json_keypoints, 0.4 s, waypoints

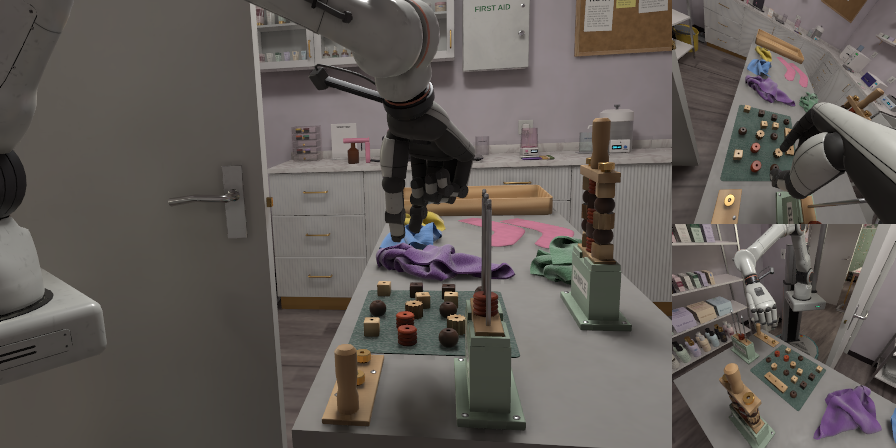R 558 -349 1009, -4 13 -99, 97 25 -1, 20, tips 21 38 176, 22 96 178, 9 61 105, -14 57 94, -30 56 84. Base. Camera -71 -904 1187, 65 74 -20, 74 -67 -5
{"arm": {"points": [562.3, -364.6, 1128.4, 538.2, -354.2, 1009.6, 576.8, -344.1, 1009.3], "thumb": [20.8, 37.6, 176.0], "index": [21.6, 96.1, 178.1], "middle": [9.0, 61.4, 104.8], "ring": [-14.3, 57.0, 94.1], "little": [-30.4, 55.8, 84.0]}, "base": [0.0, 0.0, 0.000]}

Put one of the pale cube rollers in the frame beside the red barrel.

{"arm": {"points": [582.3, -268.7, 997.0, 555.8, -267.9, 878.3, 587.8, -244.2, 878.0], "thumb": [21.0, 38.2, 176.1], "index": [21.4, 95.0, 178.0], "middle": [8.8, 62.0, 105.3], "ring": [-14.3, 57.1, 94.0], "little": [-30.0, 55.7, 84.3]}, "base": [-0.1, 0.0, 0.000]}
